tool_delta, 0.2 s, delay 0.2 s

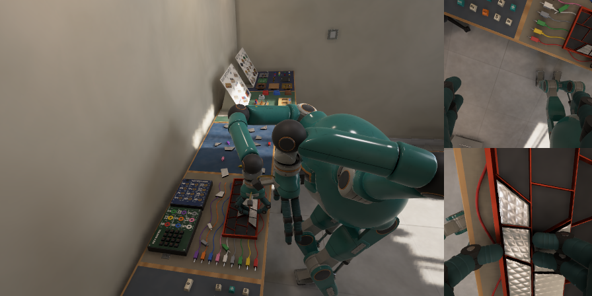R 60 767 760, -1 100 1, -99 -1 17, 30, tips 0 -24 129, 12 23 130, -12 22 131. L 121 520 500, 0 100 0, -9 0 100, 126, tips 0 75 145, 12 -74 147, -12 -74 147. Base. Camera 786, -4 52 85, 100 8 0

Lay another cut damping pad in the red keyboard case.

R482509480500500481499t500500500i500500500m500500500 L500500500
